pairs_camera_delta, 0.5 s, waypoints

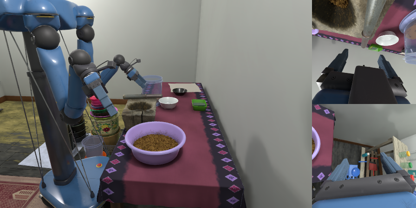R -157 14 685, 55 79 -25, 2 -31 -95, 94. L -84 -138 1371, 70 66 27, 0 -37 93, 92. Camera 638, 0 -93 -38

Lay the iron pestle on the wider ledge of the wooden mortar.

R: position x=+0 y=+0 z=+0 | L: position x=+14 y=-31 z=-12 rotation rx=+0.0 ry=-0.1 rz=+0.0 grip=+1
